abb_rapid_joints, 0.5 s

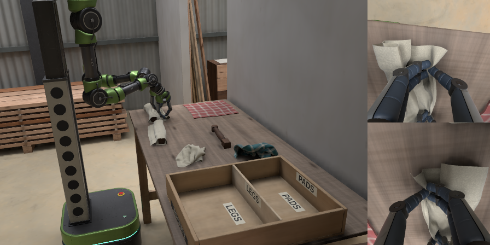R joints -25 -7 107 -18 -64 -152, 455 -77 18, 0 0 -100, -100 0 0, 0, tips 0 -8 146, 12 4 147, -12 3 147. L joints -25 -9 108 -18 -63 -152, 447 84 18, 0 0 -100, 100 0 0, 0, tips 0 7 146, 12 -5 147, -12 -5 147. Torso joints 704. Base. Camera 104 -1969 685, 23 91 -35, 97 -26 -4
T_ROB_R: MoveAbsJ [-25.3,-7.0,106.9,-17.7,-63.6,-152.1], vmax, fine, tool0;
T_ROB_R: g_MoveTo 0.0;
T_ROB_R: Set_thumb [0.0,-7.9,145.9];
T_ROB_R: Set_index [11.5,4.1,147.0];
T_ROB_R: Set_middle [-11.5,3.1,147.3];
T_ROB_L: MoveAbsJ [-24.9,-8.6,108.4,-17.7,-63.5,-152.3], vmax, fine, tool0;
T_ROB_L: g_MoveTo 0.0;
T_ROB_L: Set_thumb [0.0,6.8,145.8];
T_ROB_L: Set_index [11.5,-4.7,147.3];
T_ROB_L: Set_middle [-11.5,-5.3,147.3];
Set_torso [704.5];
Set_base [0.0,0.0,0.0];

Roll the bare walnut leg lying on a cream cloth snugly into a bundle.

T_ROB_R: MoveAbsJ [-25.6,-6.9,106.8,-17.9,-63.8,-151.8], vmax, fine, tool0;
T_ROB_R: Set_thumb [0.0,0.8,142.3];
T_ROB_R: Set_index [11.5,-2.4,144.4];
T_ROB_R: Set_middle [-11.5,-4.0,144.6];
T_ROB_L: MoveAbsJ [-25.2,-8.5,108.2,-17.9,-63.6,-151.9], vmax, fine, tool0;
T_ROB_L: Set_thumb [0.0,-1.6,142.5];
T_ROB_L: Set_index [11.5,3.0,143.9];
T_ROB_L: Set_middle [-11.5,2.4,144.0];
Set_base [-0.1,0.0,0.0];
